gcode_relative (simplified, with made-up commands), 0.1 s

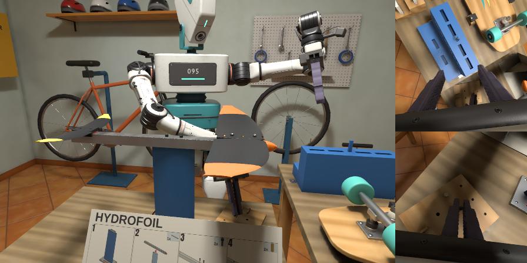R 455 136 69, 57 8 -81, 15 -99 1, 9. L 457 392 481, 34 7 -94, 79 -56 25, 72. Base. Camera 1201 -92 588, -96 10 -27, 10 99 1

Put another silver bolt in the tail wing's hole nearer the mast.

T1 G91 G1 X-1.0 Y-15.8 Z15.4 A-4.4 B-2.3 C4.0 S0.0
